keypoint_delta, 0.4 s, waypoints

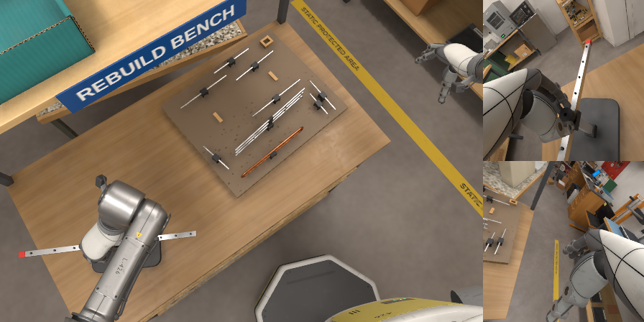R 495 823 485, 0 100 0, -23 0 97, 104, tips 9 -10 133, 25 112 135, 7 113 135, -11 113 131. L -336 938 76, 0 100 0, 71 1 71, 21, tips 15 -31 133, 25 -68 135, 7 -68 134, -11 -44 69. Base. Camera 1098, 0 95 30, 100 0 0

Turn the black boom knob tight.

R500500500 L499499499494500483506501520t501482495i499509498m499507498r500499495 B500500500
